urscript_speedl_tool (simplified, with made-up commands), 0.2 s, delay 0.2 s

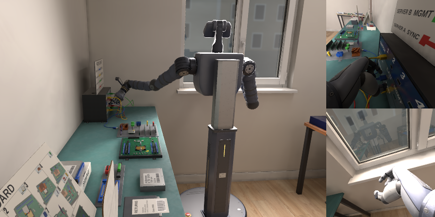R 474 279 2177, -79 58 21, 26 0 97, 17, tips 15 25 124, 15 69 125, 6 44 74, -10 40 66, -21 39 60. L -412 460 1966, -66 74 -11, -15 1 99, 18, tips 14 -24 123, 16 -69 125, 6 -44 68, -10 -41 60, -22 -41 54. Base. Camera 577, 0 25 97, 100 -1 0

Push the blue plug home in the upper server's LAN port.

right: speedl(in_tool([0.000, 0.000, 0.000, 0.00, 0.00, 0.00]), a=5)
right: rq_move(211)
right: set_thumb([0.000, 0.000, 0.000])
right: set_index([0.000, 0.000, 0.000])
right: set_middle([0.000, 0.000, 0.000])
right: set_ring([0.000, 0.000, 0.000])
right: set_little([0.000, 0.000, 0.000])
left: speedl(in_tool([-0.024, 0.006, -0.015, 0.00, 0.00, 0.00]), a=5)
left: rq_move(207)
left: set_thumb([0.000, 0.000, 0.000])
left: set_index([0.000, 0.000, 0.000])
left: set_middle([0.000, 0.000, 0.014])
left: set_ring([0.001, -0.002, 0.006])
left: set_little([0.000, 0.000, 0.000])
set_base([0.000, 0.000, 0.00])
